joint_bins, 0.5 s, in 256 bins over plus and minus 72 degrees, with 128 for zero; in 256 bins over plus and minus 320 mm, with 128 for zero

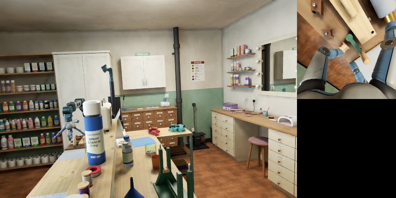R joints -14 -36 49 55 1 76 -16, 545 434 90, 1 0 -100, 42 91 0, 39, tips 0 -29 158, 125 0 137, 0 28 157, -130 0 132. Torso joints 586. Base. Camera 933 2099 564, -63 -77 -10, -77 63 -6

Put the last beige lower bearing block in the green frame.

132 124 126 136 125 122 131 61 128 128 128 128 128 128 128 128 128 128 128 128 128 128 128 128
